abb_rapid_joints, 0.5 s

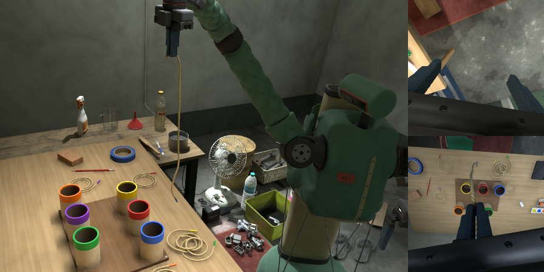R joints 20 141 -10 74 135 -115 21, 366 -756 583, 0 0 -100, 65 76 0, 5. L joints 117 15 -91 88 -64 97 -105, 707 -119 259, 0 0 -100, 0 100 0, 110. Torso joints 448. Camera 1351 -636 833, -89 0 -46, -5 99 9
T_ROB_R: MoveAbsJ [20.2,141.4,-10.3,74.3,135.3,-115.2,20.6], vmax, fine, tool0;
T_ROB_R: g_MoveTo 4.5;
T_ROB_L: MoveAbsJ [117.2,15.0,-90.8,88.2,-63.8,96.8,-105.4], vmax, fine, tool0;
T_ROB_L: g_MoveTo 110.0;
Set_torso [448.4];

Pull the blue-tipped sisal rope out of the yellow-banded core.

T_ROB_R: MoveAbsJ [26.7,138.0,-16.0,83.3,132.1,-110.1,22.8], vmax, fine, tool0;
T_ROB_R: g_MoveTo 0.1;
